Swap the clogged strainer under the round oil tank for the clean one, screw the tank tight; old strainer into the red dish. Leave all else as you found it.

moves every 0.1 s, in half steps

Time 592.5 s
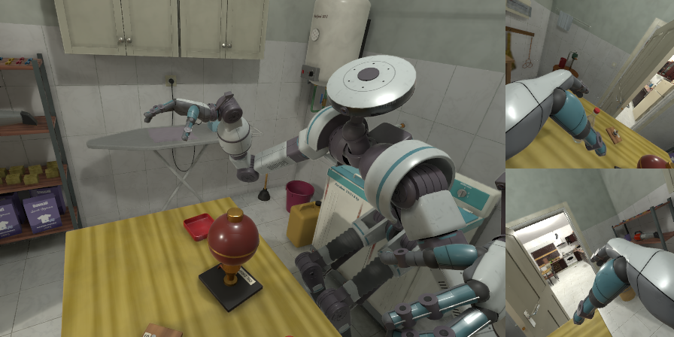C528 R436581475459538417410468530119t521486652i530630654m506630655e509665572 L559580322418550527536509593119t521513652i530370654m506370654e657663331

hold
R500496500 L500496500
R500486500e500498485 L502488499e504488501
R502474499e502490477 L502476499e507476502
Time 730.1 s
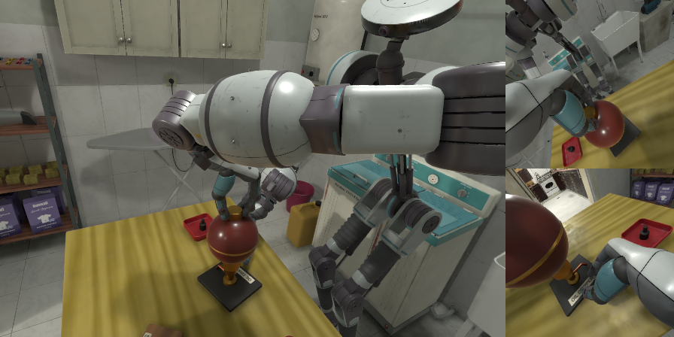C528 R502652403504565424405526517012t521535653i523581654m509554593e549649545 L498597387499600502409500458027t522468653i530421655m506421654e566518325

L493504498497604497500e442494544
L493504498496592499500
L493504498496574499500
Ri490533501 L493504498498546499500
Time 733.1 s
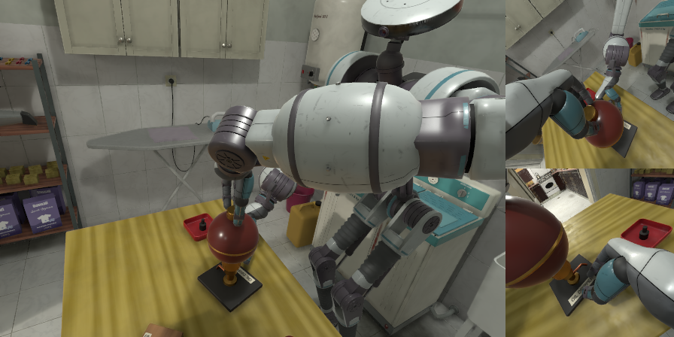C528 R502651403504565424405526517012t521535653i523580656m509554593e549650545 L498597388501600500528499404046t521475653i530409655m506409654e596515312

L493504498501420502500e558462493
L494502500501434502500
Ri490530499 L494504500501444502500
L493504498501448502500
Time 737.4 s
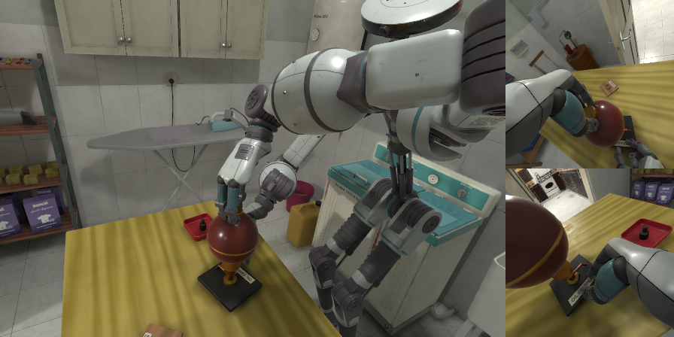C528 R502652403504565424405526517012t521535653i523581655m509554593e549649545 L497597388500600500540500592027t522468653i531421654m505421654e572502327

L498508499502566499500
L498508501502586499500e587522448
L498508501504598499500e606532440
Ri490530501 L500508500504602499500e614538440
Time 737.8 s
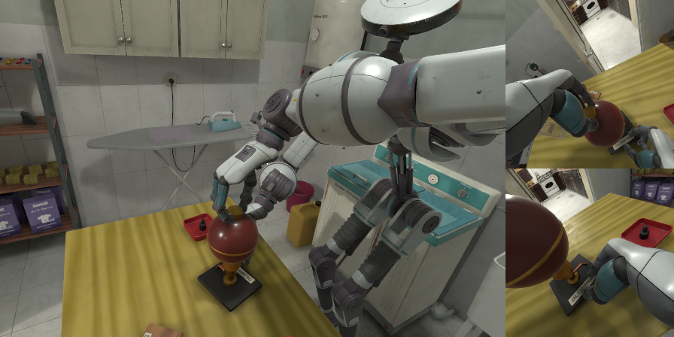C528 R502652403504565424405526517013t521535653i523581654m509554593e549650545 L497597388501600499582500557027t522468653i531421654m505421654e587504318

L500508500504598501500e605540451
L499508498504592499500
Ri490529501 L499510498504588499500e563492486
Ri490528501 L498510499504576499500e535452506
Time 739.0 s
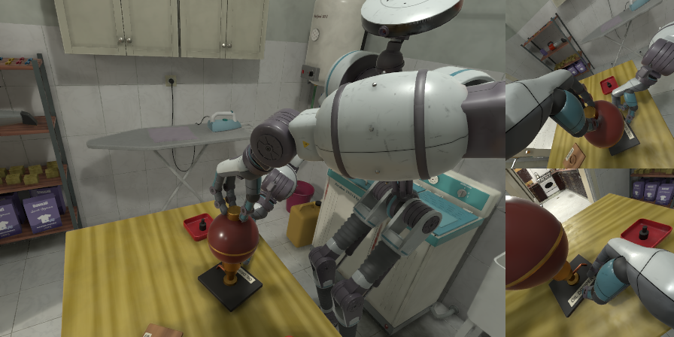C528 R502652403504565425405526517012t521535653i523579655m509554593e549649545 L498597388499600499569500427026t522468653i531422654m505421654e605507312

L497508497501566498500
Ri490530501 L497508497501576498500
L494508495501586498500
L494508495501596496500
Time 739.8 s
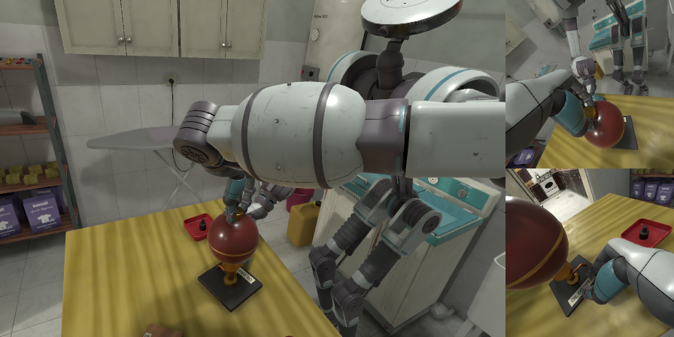C528 R502652403504565424405526517012t521535653i523580655m509554593e549649545 L499597388499600501462500408026t522468653i531422654m505421654e579519318

L493506496497604497500
L493506496497604497500
Ri490531500 L493506496498604499500e430500547
L493506496498604499500
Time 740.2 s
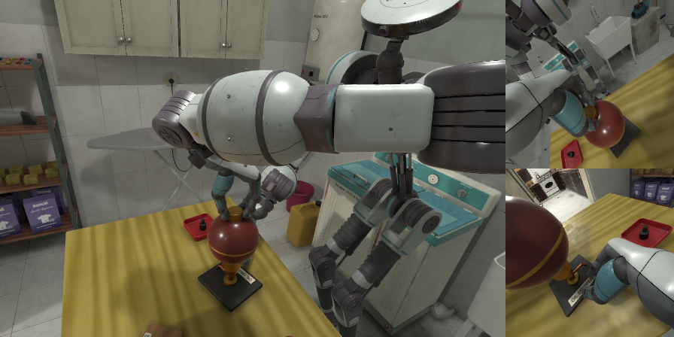C528 R502652403504565424405526517012t521535653i523580654m509554593e549649545 L498598387499600502406500465026t522468653i531421654m505421654e563519327

Ri490532501 L493506496498592499500
L493506498498576499500
Ri490531501 L493506498498548499500
R499546498 L493506498498522499500
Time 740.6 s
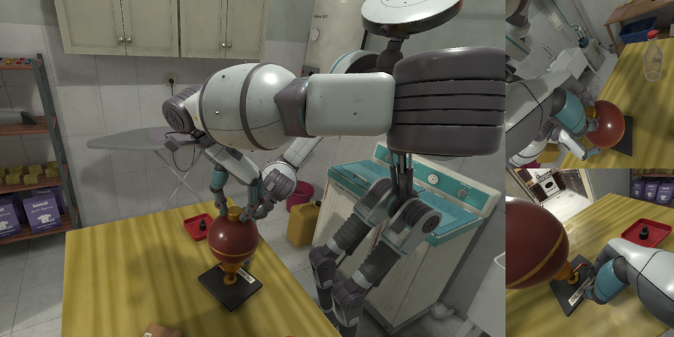C528 R502652403504565424405526517012t521535653i523581655m509554593e549649545 L498598387500600501402500518026t523468653i531421654m505422654e557517333

hold
hold
L495506497498498501500t501474492i498517494m501509496
L495506497498496501500t500494499i499504499m500502499
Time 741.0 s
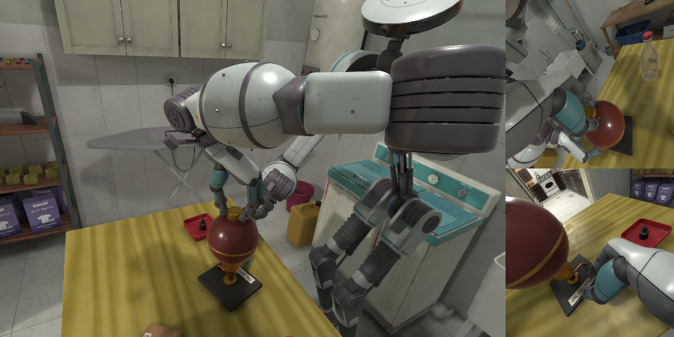C528 R502652403504565424405526517012t521535653i523581655m509554593e549649545 L498598387500600501402500520027t523468653i531421654m505421654e556517333

L494506495498492501500t500501500i500499500m500499500
L494506495499490498500
L494506495499484498500i500499500m500499500
Ri490530500 L494506495500474500500t501500500m500499500
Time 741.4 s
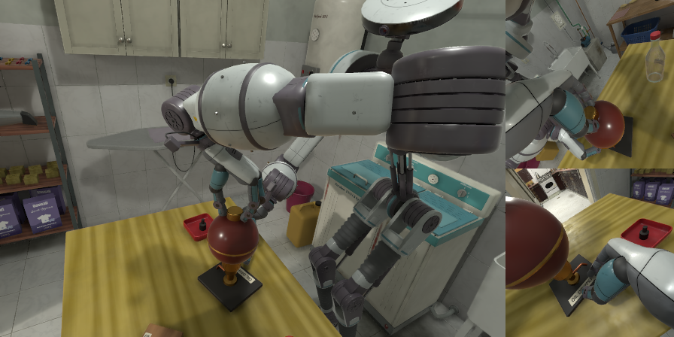C528 R502652403504565424405526517012t521535653i523581655m509554593e549649545 L498598387500600500401500511031t522471653i531419655m505419655e557517333

L494506495500456500500t501503500i500497500m500496500
L497504497500436500500t500506500i500492500m500491500e526514476
L497504497500414500500t499507500i499489500m500490500
L497506497500398500500t499503500i499493500
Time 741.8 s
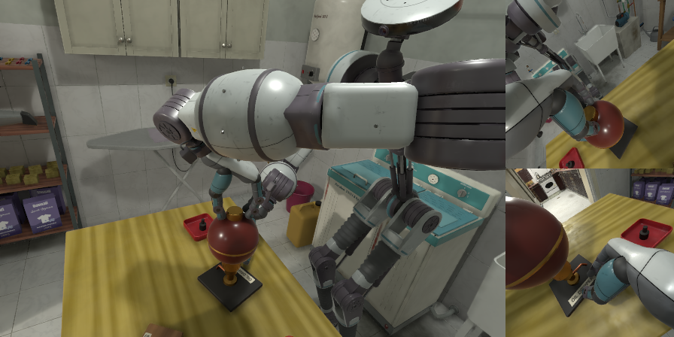C528 R501652403504565424405526517012t521535653i523580654m509554593e549649545 L498598387500600499408499462047t522477653i531410655m505410655e562519329

L497504497502390499500t499499500m501498500
Ri490530501 L498504499502388499500
L496504499502388499500
L496502499502388501500
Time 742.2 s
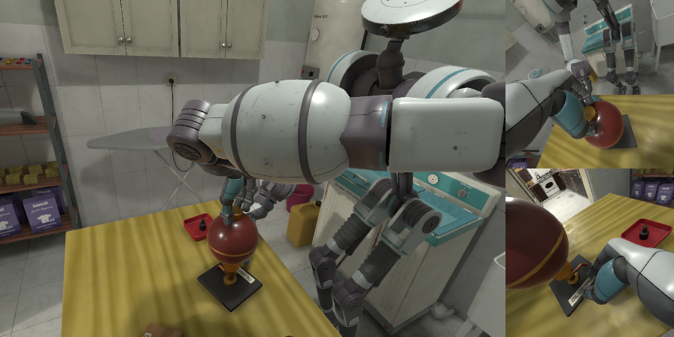C528 R502652403504565424405526517012t521535653i523581655m509554593e549649545 L498598388501600499462499408046t521475653i530409655m506409655e577519319

L495504497502386501500
L495502497501388502500e607490461
L496504499502400501500
L494502500503412503500i499500500
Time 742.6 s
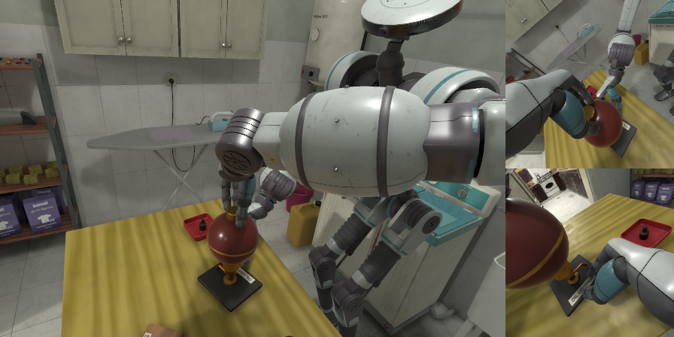C528 R502652403504565424405525517012t521535653i523581655m509554593e549650545 L499598388502600500535499406046t521475653i530409655m506409655e597516312

L491502498501422504500
L493502498501434502500
L494504500501442502500
L493504498501446502500
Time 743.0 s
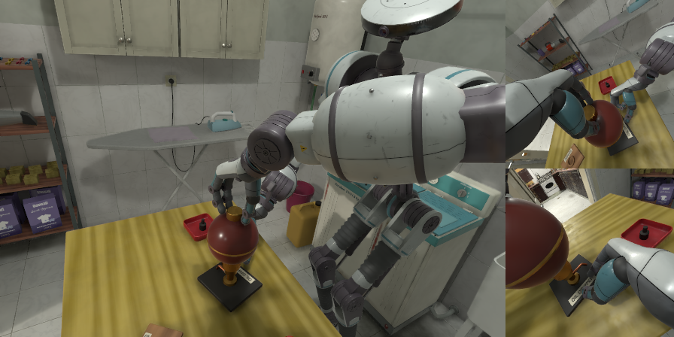C528 R502652403504565424405526517012t521535653i523581655m509554593e549650545 L498598388501600500574500432046t521475653i529409655m506409655e605507312

Ri490530500 L493504498498448501500e504436522
L495502497498450501500
L495504497498452501500e502478508
L495504497500454500500e504518493
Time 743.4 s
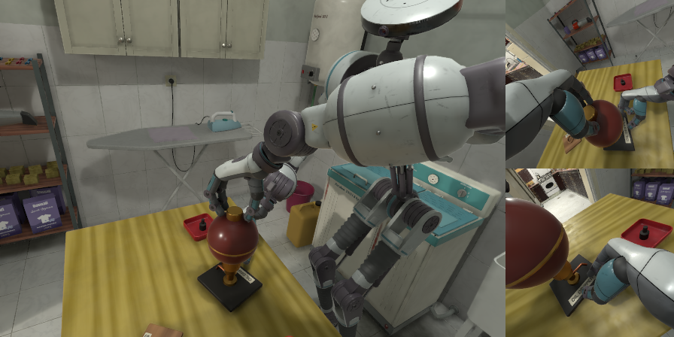C528 R502652403504565424405526517012t521535653i523581655m509554593e549649545 L498598388500600500592500462046t521475653i529409655m506409655e606497315

L494506495500454500500e501546483
L493504496500446500500e496556480
L491504498498432501500e480572481
L491506498498420499500e457568489
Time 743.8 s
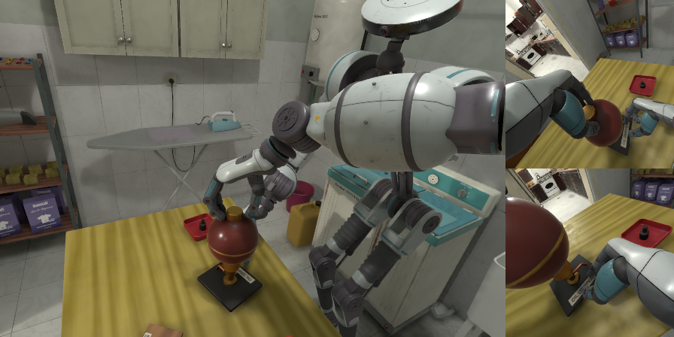C528 R502652403504565424405525517013t521535653i523581655m509554593e549649545 L498598388500600500600500496046t521475653i529409655m506409655e605508312

L491504496498410499500e432528509
L491504496498404501500e408488533
L493504496498398499500e393468548
L494506495497392497500
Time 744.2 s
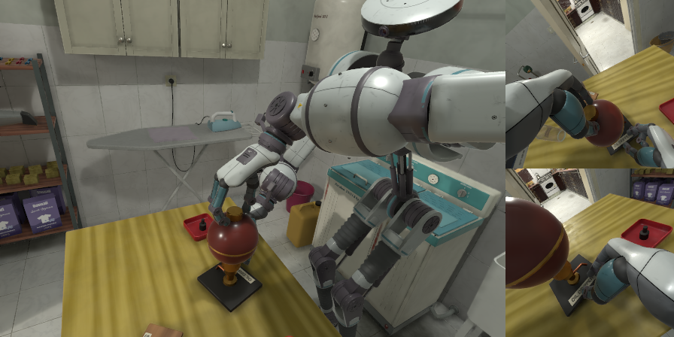C528 R502652403504565424405525517013t521535653i523581655m509554593e549650545 L497598388500600502574499567046t521475653i529409655m506409655e589510316

L493504496497400497500
L493504498495418497500e409484553
L497506497497444497500
Ri490530499
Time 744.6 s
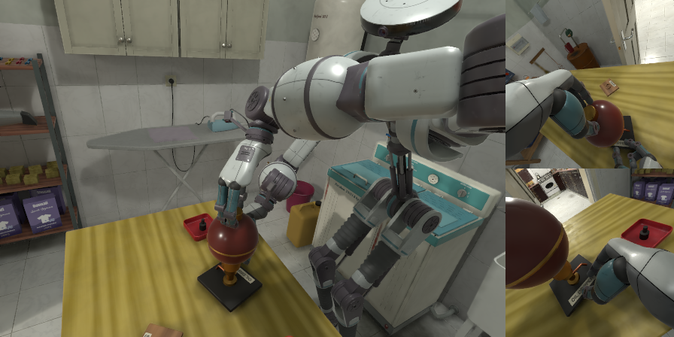C528 R502652403504565424405526517012t521535653i523581655m509554593e549650545 L497598388499600501534500594046t521475653i529409655m506409655e572506326

L497504497499492496500
hold
hold
Ri490529501 Lt500496500i500503500m500504500
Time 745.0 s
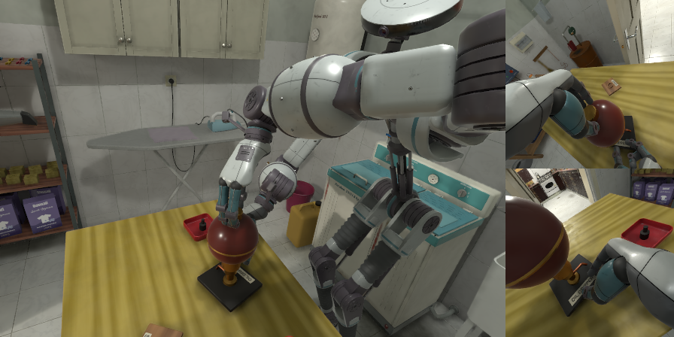C528 R502652403504565424405526517013t521535653i523582654m509554593e549650545 L497598387500600500531500595045t521475653i529409655m506409655e570506327

Lt500495500i500505500m500505500
Lt500495500m500505500
Lt500496500i500505500m500506500
Ri490528501 Lt500501500i500505500m500505500
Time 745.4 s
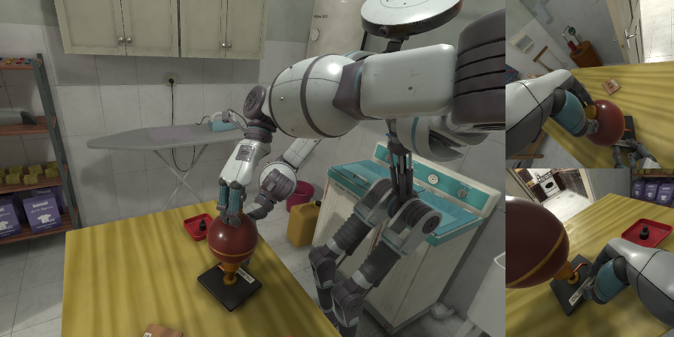C528 R502652403504565424405526517013t521535653i523582654m509554593e549650545 L497598388500600500531500595035t522470653i529414655m506415655e570506327

Ri490527501 Li500505500m500506500
Ri490526502 Li500505500m500506500
Ri490526502 Li501500500m500506500
Ri490526501 Lm500507499
Lm500508499
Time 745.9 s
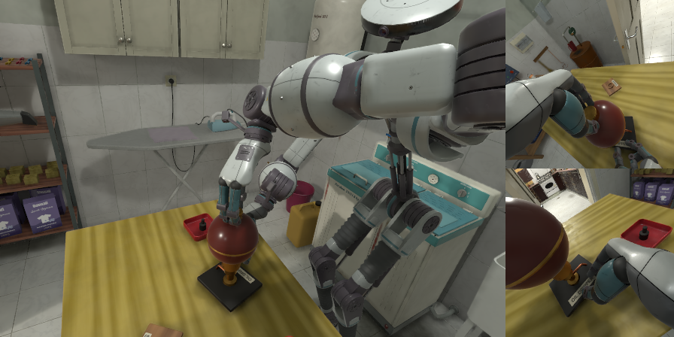C528 R501652403504565424405525517012t521535653i523580655m509554593e548650545 L497598387500600500531500595034t521472653i530417655m506420656e570506327

Li500499500
Lm500509498
Lm500509498
Ri490528501 Lm500510498
hold
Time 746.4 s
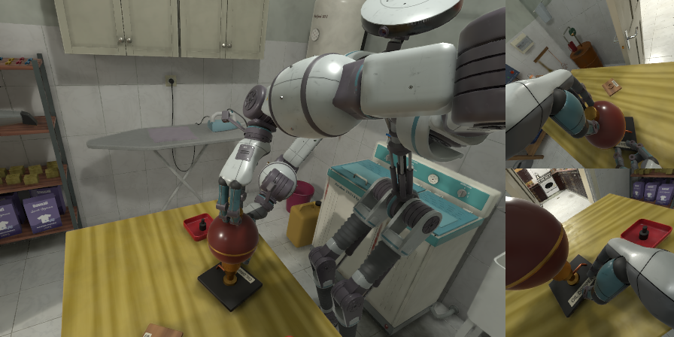C528 R501652403504565424405525517012t521535653i523580655m509554593e548650545 L497597387500600499531500595034t521473653i530416655m505422657e570506327

Lm501510498
Ri490529501 Lm501511498
Lm501511497
Ri490529500 Lm501512497
Lt500490499i500505499m501510496
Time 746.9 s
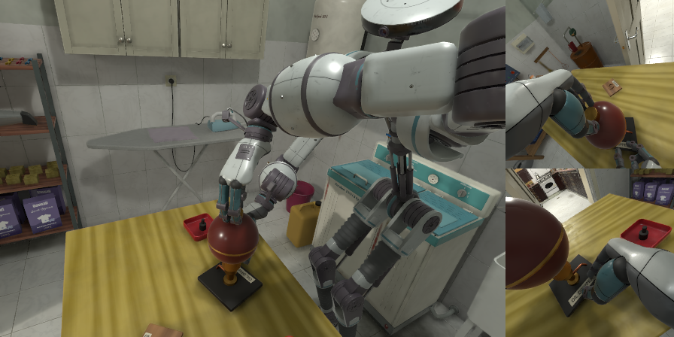C528 R502652403504565424405525517012t521535653i523580655m509554593e549650545 L497597387500600499531501595033t522474654i530416655m505423658e570505327

Ri490529500 Lt502475494i499515496m501515493
Lt503461488i499523492m501519490
L494510500502506499500t504459486i499521492m501521490
Ri490530500 L496510499501518498500t504459486i500522492m502521491
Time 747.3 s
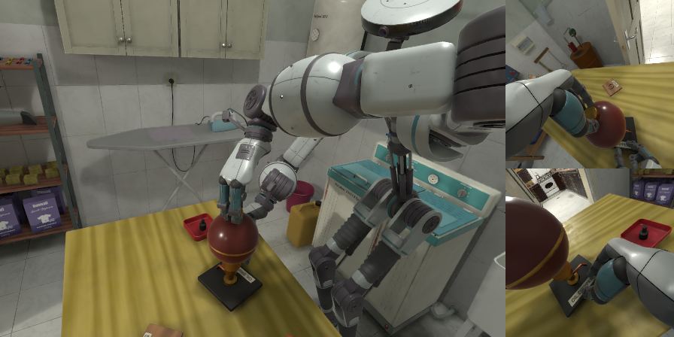C528 R501652403504565424405526517012t521535653i523580654m509554593e549650545 L497597387500600499532501595027t522470653i529422654m504425656e570505327

L496510501501534498500m502520491
L496510501504552499500e549514467
Ri490530501 L496512501506572498500t502460486e575520451
L498512501506590498500e598528443
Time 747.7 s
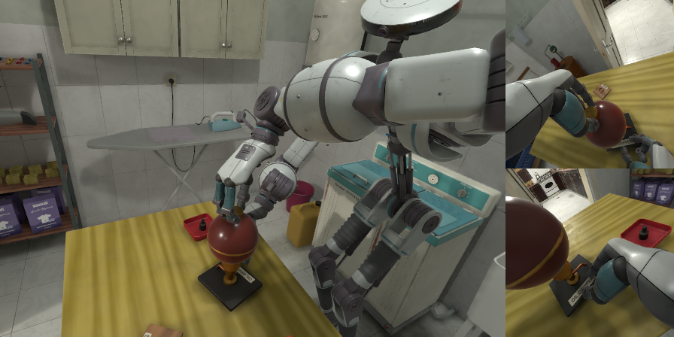C528 R502652403504565424405526517012t521535653i523581654m509554593e549650545 L497597387501600499562501578026t523470653i531421654m504426656e579506322

L498512501504600499500e607534444
Ri490529501 L501512502504602499500e610538447
L501512502506598498500e598536459
L502512501506592498500e583518472
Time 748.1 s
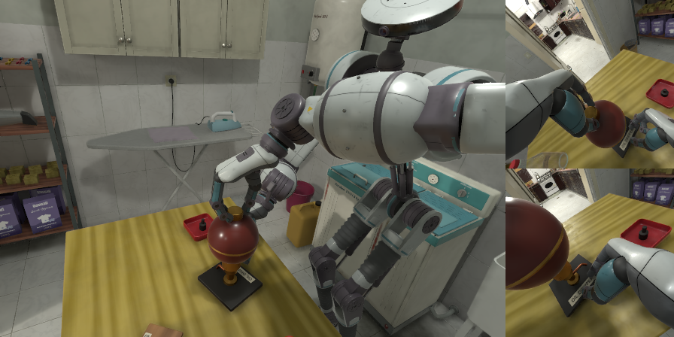C528 R502652403504565425405526517012t521535653i523580655m509554593e549649545 L497597388500600498598500521025t523469653i531421654m504426656e599512312

L502514501505586496500e557482490
L502514499505574496500e529450508
L502512499505562496500e511438518
L501512498503554497500
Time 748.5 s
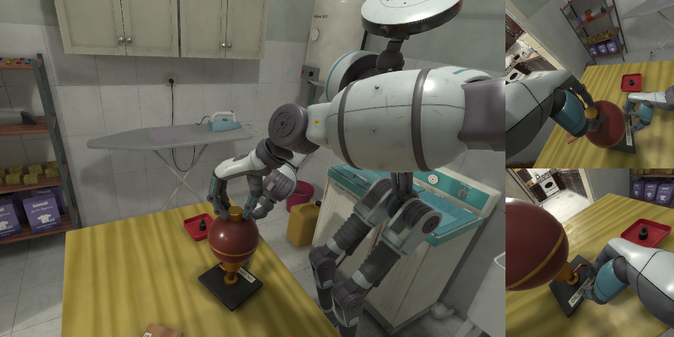C528 R502652403504565424405526517012t521535653i523579655m509554593e549649545 L497597388499600499595500468025t522469653i531421654m504426656e607504312

L501512498503552495500
Ri490531500 L501512498503552495500
Ri490532500 L501512498503554495500
L501512498503554495500
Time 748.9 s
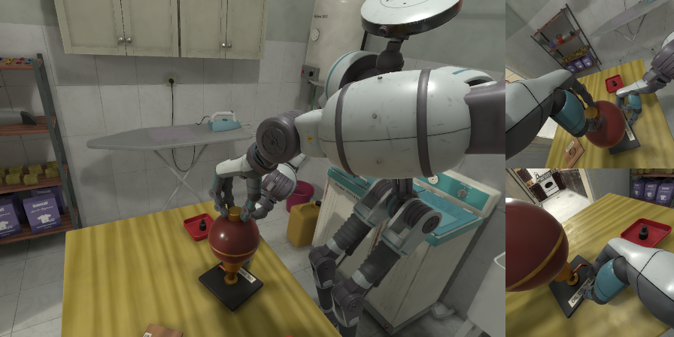C528 R502652403504565424405526517012t521535653i523579654m509554593e549649545 L498597388499600499577500436025t523469653i531421654m504426656e607507312

L499512496501556496500
L501512496501564496500t501460485i498523491m503518492
L501512496501572496500
L498512494501580496500
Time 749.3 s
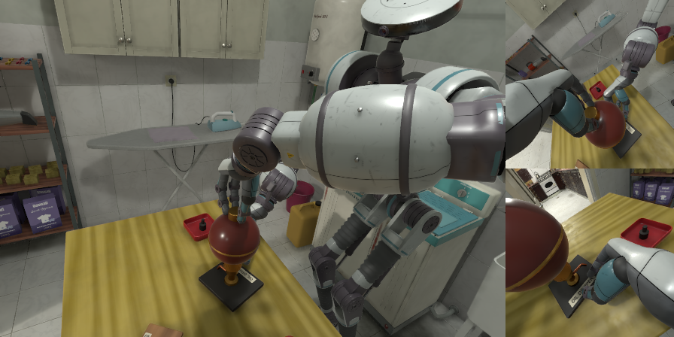C528 R502652403504565424405526517012t521535653i523579654m509554593e549650545 L498597388499600500542500409026t522469653i530421654m504426656e601516310

L498512494500592494500
L498512494498600494500
L496512493498604494500
L496512493498604494500
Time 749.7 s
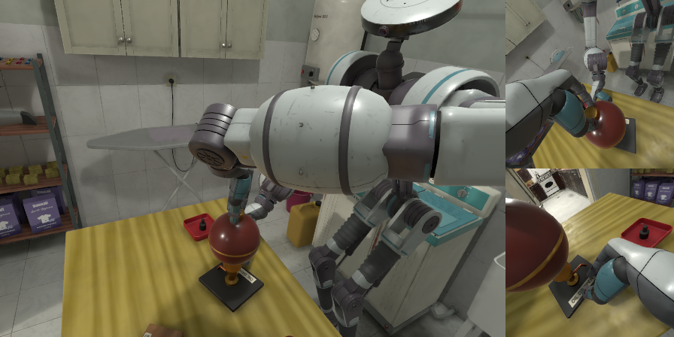C528 R502652403505565424405526517012t521535653i523579654m509554593e549650545 L499597388499600500476500403026t522469653i530421654m504426656e585520315

L495512491498604494500e401510547
L493512492497604497500
L493512492497606497500t500461486
Ri490531501 L491512492497606497500
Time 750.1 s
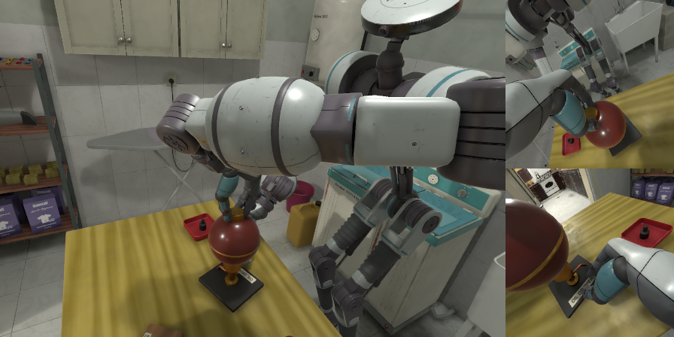C528 R502652403505565424405526517012t521535653i523580654m509554593e549650545 L499597388499600501423500437025t522469653i530421654m504426656e568521324

L490512493495604497500
L490510493496596499500e445468549
L490510493498580499500e462460540
L490510493498558499500
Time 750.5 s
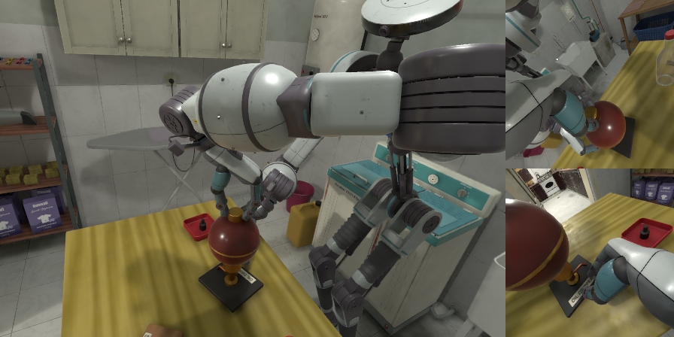C528 R502652403505565424405526516012t521535653i523580654m509554593e549650545 L499598387501600501400501508026t522469653i530421654m504426656e558515333

Ri490530501
L490510495496510501500
hold
hold
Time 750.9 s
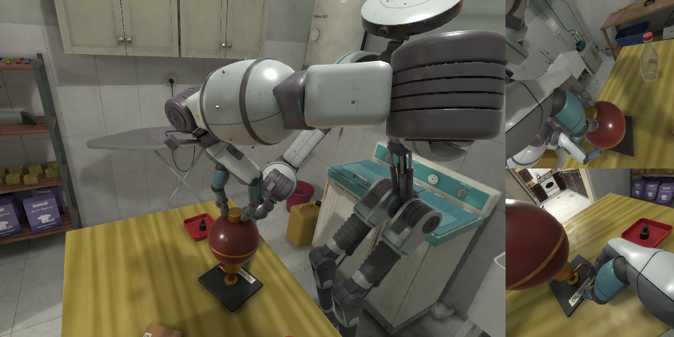C528 R502652403504565424405526516012t521535653i523581655m509554593e549650545 L499598387501600500402501521026t522469653i530421654m504426656e556514334

L493506496502500499500
hold
hold
hold
L495504497500500500500t500461486i500524491m503518493
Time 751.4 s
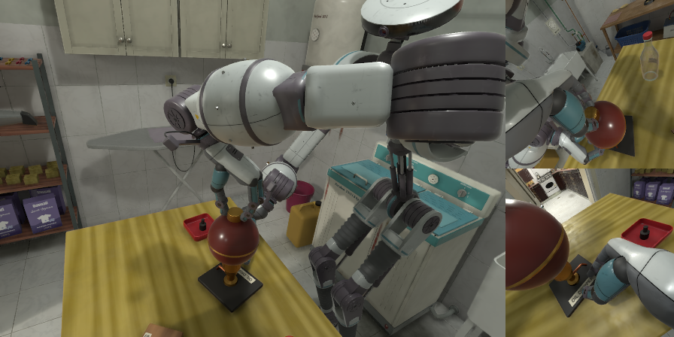C528 R502652403504565424405526517012t521535653i523580655m509554593e549650545 L499598387501600501402501521026t522469653i530421654m504426656e556514334

hold
hold
hold
L493508496496498501500t500470491i498518494m501514495
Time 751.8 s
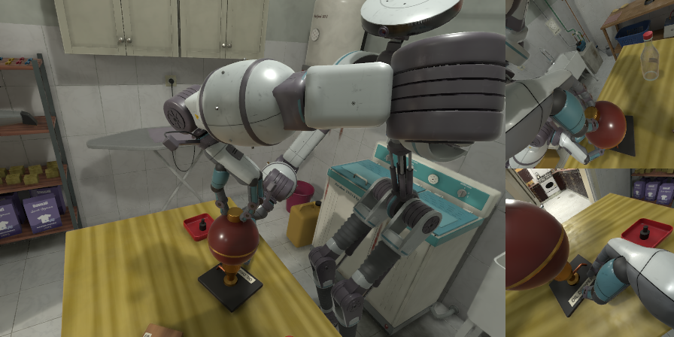C528 R502652403504565424405526517012t521535653i523580655m509554593e549650545 L499598387502600502402501521026t521470653i532422654m506425657e556514334

Ri490531500 L493510496495496504500t500489498i499506498m500505498
L493510496495494504500t501500500i500499500m499500500
L492512494499492502500t501500500m500499500
L492510494501484502500t501500500i500499500
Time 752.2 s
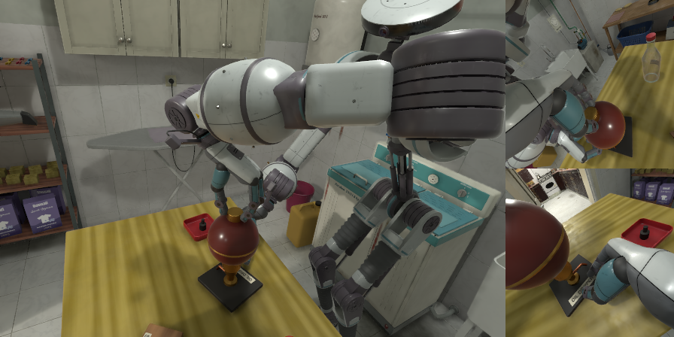C528 R502652403504565424405526516013t521535653i523581655m509554593e549650545 L499598387500600499401500517030t520472654i532420654m505424657e556514334

L493510496500472500500t501500500i500499500m501499500
L493510496500442500500t501502499i500497500m501497500
Ri489530500 L493510496501414502500t501504499i499492500m501493499
L494510495501400502500t501506499i499489500m500488498
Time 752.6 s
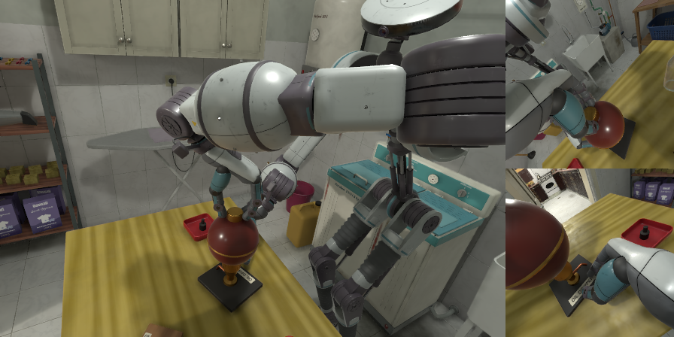C528 R502652403504565424405526516012t521535653i523581655m509554593e549650545 L498598387500600499401500488034t521473653i532418654m506420657e560515331

L494508495501398502500t501507500i499488500m500485497
L494506495502396501500t500507500i499488500m500484497
L495504497502396501500t500508500i499489500m500489499e584510446
L495506497502396501500t500510501i499489501m500491501
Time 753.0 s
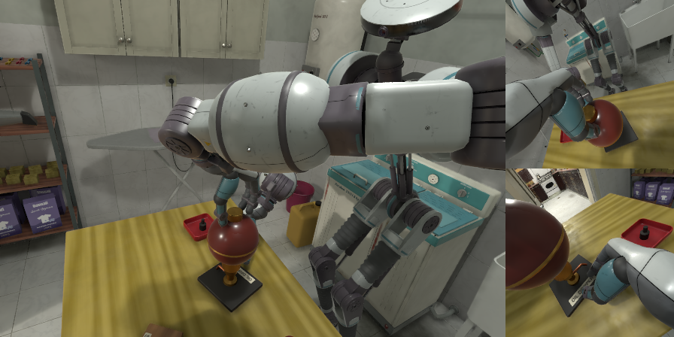C528 R502652403504565424405526517012t521535653i523581655m509554593e548650545 L498599387500600498440498420061t521482653i530401654m506401653e573516322

Ri489531500 L495508497502398501500t500511500i500489500m500492501
L495510497503398503500t500511500i500489500m500491501
L495512497503398503500t500511500i500489500m500490500
L495516497503402503500t500511500i500489500m500489500
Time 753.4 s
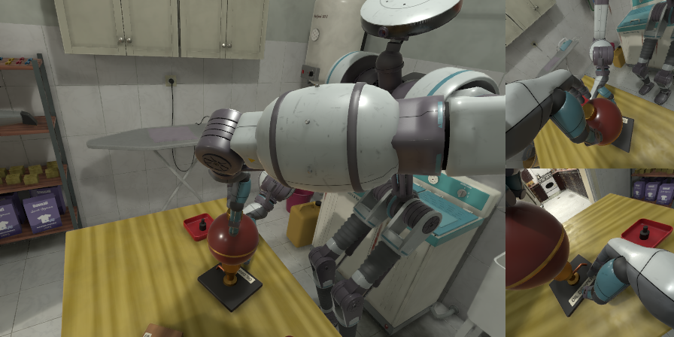C528 R502652403504565424405526517012t521535653i523581655m509554593e548650545 L498600387500600497508497400087t521496653i530387655m506390655e591515314

L496516499503408503500t500511500i500489500m500489500
L496518499503420503500t500511500i500489500m500489500
L494514500503432503500t500511499i500492499m500489500
L494516500502442501500t501510497i500491497m500489500
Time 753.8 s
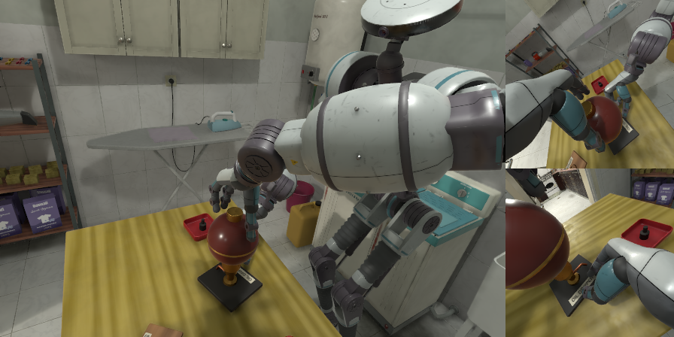C528 R502652403504565424405525517013t521535653i523581655m509554593e548650545 L498603387500600499561499421116t521511653i530373654m506376655e602506313

L494514500501446502500t500511495i500490495m500489497
L495514497501454502500t500512494i500488493m500489495e486408544
L495510497501464502500e477410550
L495510497500470500500t500503498i500496498e474426547
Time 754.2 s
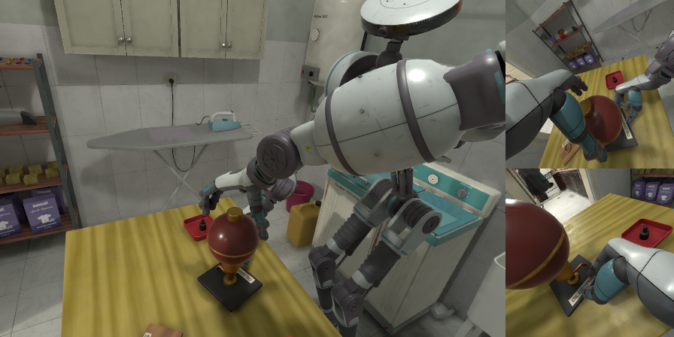C528 R502652403504565424405525517013t521535653i523581655m509554593e548650545 L498605387500600500584500445119t521524647i530361648m506363650e600489321

Ri490530499 L495510497499470498500t500499500i500500501e486460525
L496512499499470498500i500502502e500512494
L495512497500470500500e515552466
L495512497500464500500e522584452
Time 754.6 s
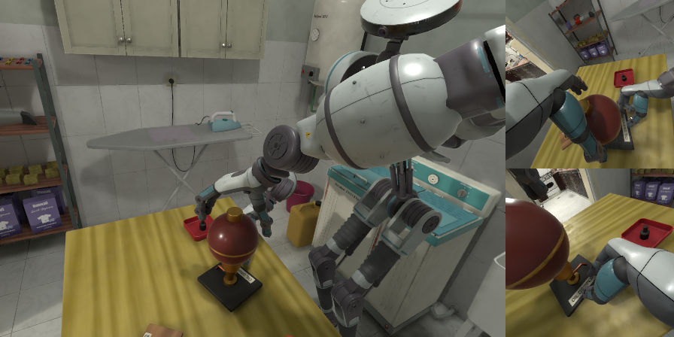C528 R502652403504565424405526517013t521535653i523581654m509554593e549650545 L498606387500600499593499464119t521523647i530361649m506362650e599489321

L494514495500448500500e515598452
Ri489530501 L495520497498434501500e491580469
L491518496499422502500
Ri490529501 L492522500499414502500
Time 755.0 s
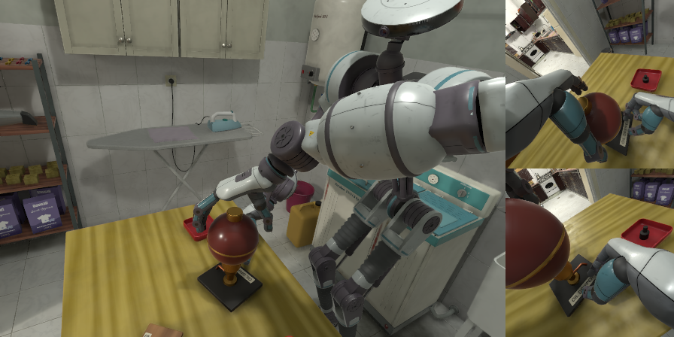C528 R502652403504565424405525517013t521535653i523582654m509554593e549650545 L498608387500600499600500508119t521523647i530362649m506362650e598504315

Ri490528501 L492524500498406501500
L492524500498400501500
Ri490527501 L492522500498398499500
L494520500498398499500
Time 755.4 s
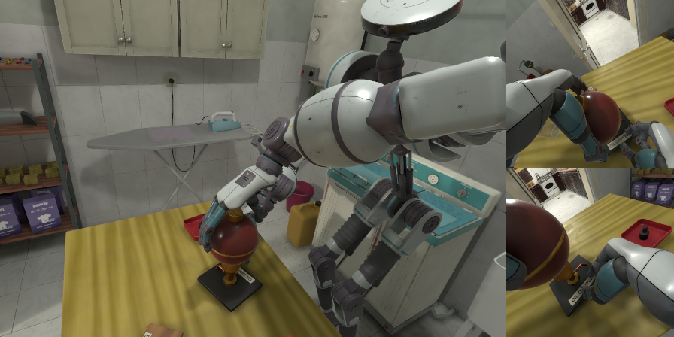C528 R502652403504565424405525517012t521535653i523581655m509554593e549650545 L497612387499600500572501570119t521523647i530362649m506361650e578504323

Ri490528500 L496516499498412499500e408516549
L498514499497440497500e441536525
Ri490529500 L497510497499468496500e469538509
L497508497e488522501
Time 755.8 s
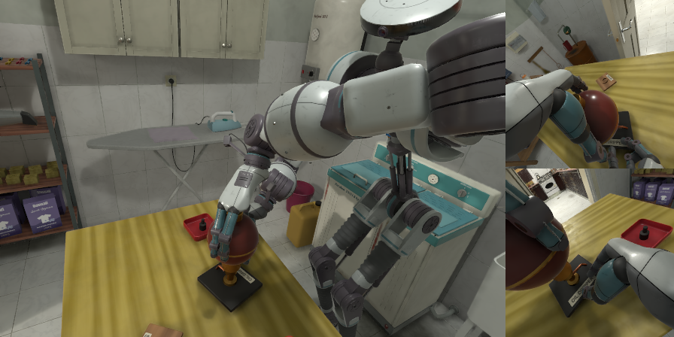C528 R501652403504565424405525517012t521535653i523580655m509554593e548650545 L497614387499600500533501594119t521523647i530362649m506361650e565510329

L498504499499496498500
Ri490530500 L498506499
hold
L493504498
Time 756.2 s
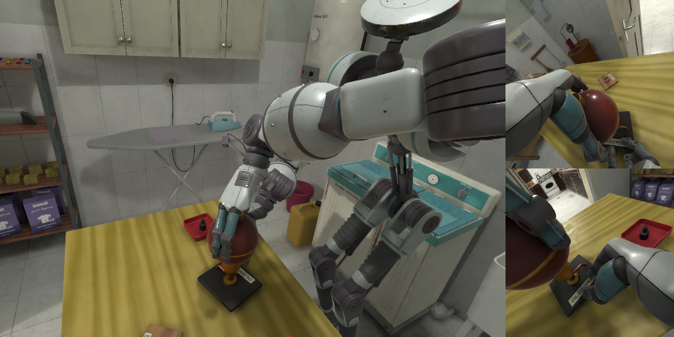C528 R501652403504565424405526517012t521535653i523580655m509554593e548650545 L497614387499600499531501595119t521523647i530362649m506361650e564510329

L496500499501502498500
hold
Ri489530500 L498502499
L496504499
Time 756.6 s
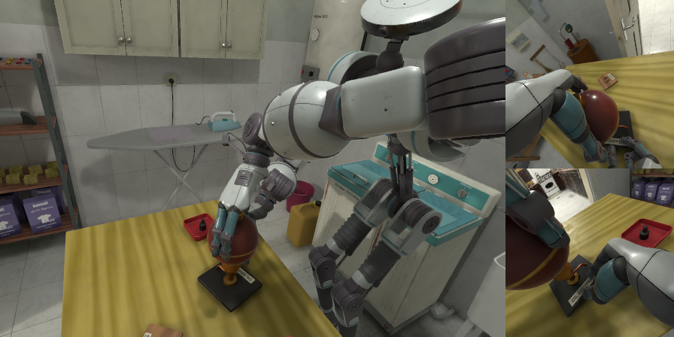C528 R502652403504565424405526517012t521535653i523580655m509554593e548650545 L498613388500600499532500595119t521523647i530362649m506361650e565510329

Ri489531500
hold
hold
Lt500499501i500503502m500501501
Lt500496503i500506504m500505503
